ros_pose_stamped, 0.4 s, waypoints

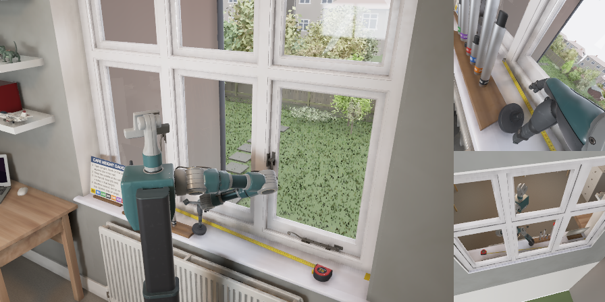R 406 -197 112, 21 11 -97, 98 -5 20, 96, tips 15 -12 123, 24 106 124, 6 106 126, -10 40 67, -21 39 60. Base. Camera -1372 -108 1233, 91 -12 -39, -13 -99 -1
pose: {position: {x: 0.4055, y: -0.1971, z: 0.1122}, orientation: {x: 0.716, y: 0.687, z: 0.115, w: 0.031}}
gripper: {position: 0.0960}
thumb: {thumb_x: 0.0153, thumb_y: -0.0119, thumb_z: 0.1231}
index: {index_x: 0.0239, index_y: 0.1058, index_z: 0.1241}
middle: {middle_x: 0.0060, middle_y: 0.1063, middle_z: 0.1255}
ring: {ring_x: -0.0100, ring_y: 0.0398, ring_z: 0.0665}
little: {little_x: -0.0211, little_y: 0.0386, little_z: 0.0599}
base: {forward: 0.0000, left: 0.0000, turn_left: 0.000}

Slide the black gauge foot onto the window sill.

pose: {position: {x: 0.4030, y: -0.2008, z: 0.1122}, orientation: {x: 0.718, y: 0.685, z: 0.118, w: 0.035}}
thumb: {thumb_x: 0.0154, thumb_y: -0.0119, thumb_z: 0.1234}
index: {index_x: 0.0240, index_y: 0.1059, index_z: 0.1241}
ring: {ring_x: -0.0104, ring_y: 0.0398, ring_z: 0.0668}
little: {little_x: -0.0208, little_y: 0.0386, little_z: 0.0596}
base: {forward: 0.0081, left: 0.0166, turn_left: 0.037}
